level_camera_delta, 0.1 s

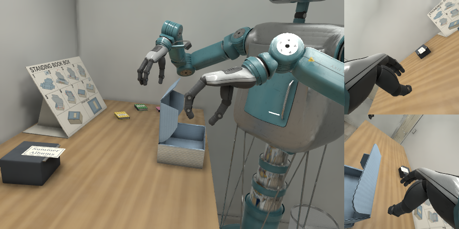R -58 194 953, -3 100 -6, -61 -7 -79, 77, tips 15 1 124, 21 93 125, 4 93 125. L 84 183 555, -31 95 -4, 94 31 14, 42, tips 15 -18 124, 21 -76 125, 4 -75 126. Base. Camera 439, 3 32 95, 100 -8 0

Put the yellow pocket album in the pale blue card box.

R476525536501508500501t500500500i500500500m500500500 L500500500500500500501t500501500i500499500m500500500
